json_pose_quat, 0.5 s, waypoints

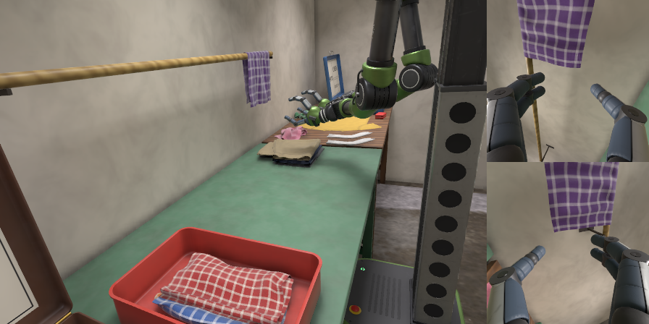R 491 -343 274, 95 0 31, -31 0 95, 69, tips 0 -44 146, 12 42 146, -12 43 146. L 491 -142 274, 95 0 31, 31 0 -95, 70, tips 0 44 145, 12 -43 147, -12 -43 146. Base. Camera 41 1173 521, 45 -83 -33, -89 -45 -10
{"right": {"position": [0.491, -0.343, 0.274], "rotation": [0.570, 0.416, 0.416, 0.573], "gripper": 0.069, "thumb": [0.000, -0.044, 0.146], "index": [0.012, 0.042, 0.146], "middle": [-0.012, 0.043, 0.146]}, "left": {"position": [0.491, -0.142, 0.274], "rotation": [0.571, -0.417, 0.414, -0.573], "gripper": 0.070, "thumb": [0.000, 0.044, 0.145], "index": [0.012, -0.043, 0.147], "middle": [-0.012, -0.043, 0.146]}, "base": [0.000, 0.000, 0.000]}

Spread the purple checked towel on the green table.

{"right": {"position": [0.658, -0.350, 0.280], "rotation": [0.601, 0.370, 0.372, 0.603], "gripper": 0.070, "index": [0.012, 0.043, 0.146]}, "left": {"position": [0.653, -0.143, 0.288], "rotation": [0.605, -0.370, 0.369, -0.601]}}
